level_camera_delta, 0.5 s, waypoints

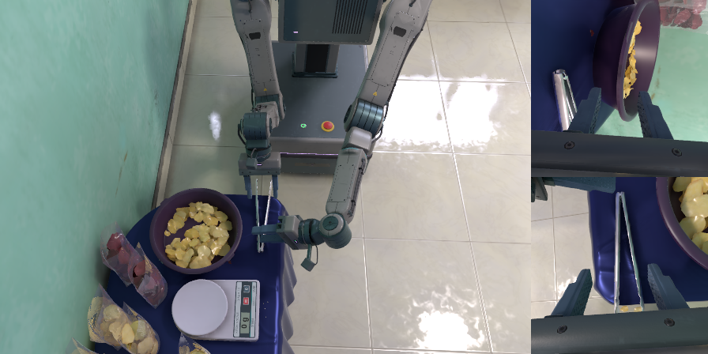R -19 1146 607, 7 87 -49, -99 10 5, 62. L -23 1148 483, -90 42 13, -41 -91 8, 41. Camera 1239, -1 87 50, 100 1 0

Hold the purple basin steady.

R500501500 L458518501499499501483
